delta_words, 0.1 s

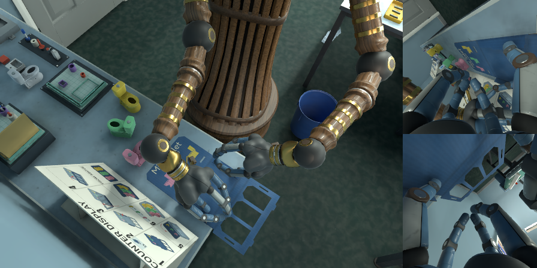R 84 909 225, 67 60 -44, 50 -80 -32, 93, tips 0 -98 182, 15 0 179, 0 15 179, -15 0 179. L 81 899 395, -79 58 21, 56 81 -15, 102, tips 0 107 180, 15 0 179, 0 -15 179, -14 0 179. Camera 1007, 2 88 47, 100 -2 0

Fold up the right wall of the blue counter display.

R right 3 down 9 away 2 tipright 2 open 12t500488497i500500500m500500500r500500500 L up 3 tipaway 0 open 3t500502499i500500500m500500500r500500500
